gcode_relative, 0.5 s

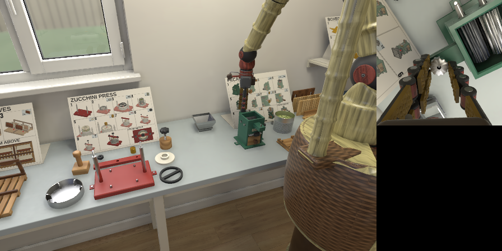R 597 115 165, 0 1 -100, -93 38 0, 28. Base. Camera -458 631 690, 86 -18 -48, -22 -98 -4

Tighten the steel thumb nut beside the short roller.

G91 G1 X0.0 Y-0.2 Z0.6 A0.1 B-0.1 C-11.6 S16.3
